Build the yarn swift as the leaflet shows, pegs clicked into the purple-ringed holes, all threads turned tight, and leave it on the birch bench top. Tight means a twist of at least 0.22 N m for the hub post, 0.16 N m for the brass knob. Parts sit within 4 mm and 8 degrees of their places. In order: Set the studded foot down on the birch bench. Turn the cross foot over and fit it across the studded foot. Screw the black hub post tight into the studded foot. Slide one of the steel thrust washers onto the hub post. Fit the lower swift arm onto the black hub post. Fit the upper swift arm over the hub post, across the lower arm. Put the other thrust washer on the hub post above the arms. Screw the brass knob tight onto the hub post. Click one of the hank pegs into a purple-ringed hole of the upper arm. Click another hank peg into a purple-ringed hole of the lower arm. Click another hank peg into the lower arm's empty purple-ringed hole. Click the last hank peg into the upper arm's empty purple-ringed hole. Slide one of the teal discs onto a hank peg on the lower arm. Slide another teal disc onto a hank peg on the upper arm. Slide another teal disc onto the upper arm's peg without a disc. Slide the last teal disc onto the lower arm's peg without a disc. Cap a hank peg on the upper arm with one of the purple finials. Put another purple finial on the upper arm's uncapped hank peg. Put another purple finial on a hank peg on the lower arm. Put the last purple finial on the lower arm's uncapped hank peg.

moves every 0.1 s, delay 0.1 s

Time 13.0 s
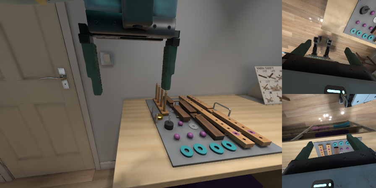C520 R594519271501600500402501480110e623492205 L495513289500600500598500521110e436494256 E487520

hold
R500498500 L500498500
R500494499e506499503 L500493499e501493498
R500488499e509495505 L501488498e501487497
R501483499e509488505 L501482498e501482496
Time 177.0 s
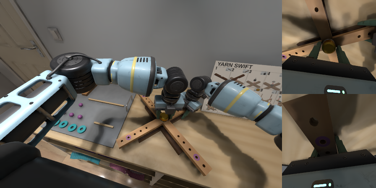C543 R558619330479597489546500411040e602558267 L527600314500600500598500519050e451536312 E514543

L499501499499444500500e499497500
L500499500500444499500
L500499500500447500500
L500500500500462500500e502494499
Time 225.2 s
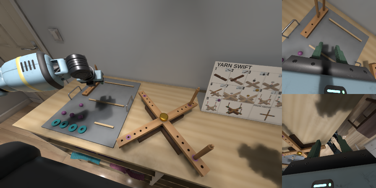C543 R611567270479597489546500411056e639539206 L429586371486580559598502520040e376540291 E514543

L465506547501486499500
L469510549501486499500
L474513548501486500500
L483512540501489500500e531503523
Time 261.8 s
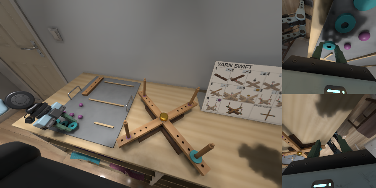C543 R611566269479597489546500411056e639539206 L415609309550586495508501600038e352549245 E514543

L546470493500519500500
L546471492500519500500
L545471492500519500500
L546471492500519500500
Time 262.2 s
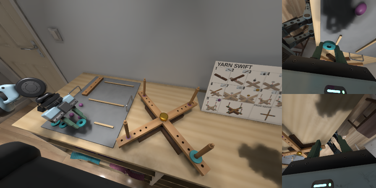C543 R611566269479597489546500411056e639539206 L432598306547587484532500595038e354545256 E514543

Re501500500 L545472492500519500500e520476543
L545472493500519499500e525474543
L545471493500519499500e529473542
L545472492500519500500e533475541
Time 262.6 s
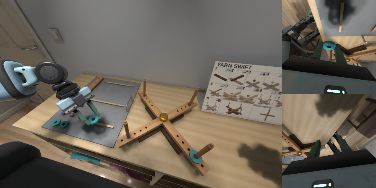C543 R611567270479597489546500411056e639540206 L454585303539587469561500579038e367533279 E514543

L544471493500518500500e537474538
L544472493500518500500e540475535
L542473494500518499500e542477531
L537476495500516499500
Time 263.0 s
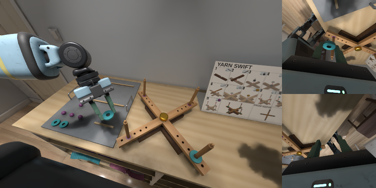C543 R611566270479597489546500411056e639540206 L472572300530587460580500560038e384522294 E514543

L527482496500511500500
L517489497500507500500
L507495498
L502499500
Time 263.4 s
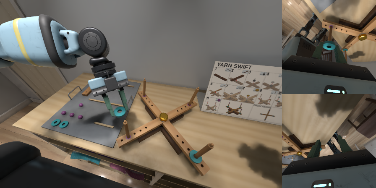C543 R611567270479597489546500411056e639540206 L481567298524587457587500550038e394518300 E514543

hold
hold
hold
L505501491499501500500
L510502483
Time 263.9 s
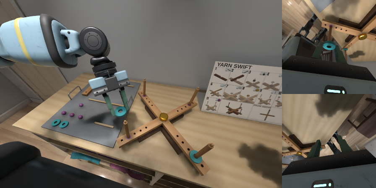C543 R611567270479597489546500411056e639540206 L481567298525587457587500550038e394518300 E514543

L511504483499500500500
L509506488
L504509494
L501511498
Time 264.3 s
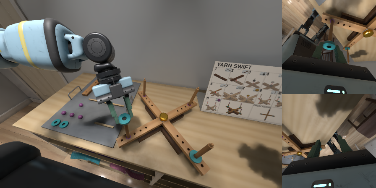C543 R611567270478597489546500411056e639540206 L485569292525586456587501549038e396518301 E514543

L500512499
L500511500e500500500
L500507500e500500500
hold
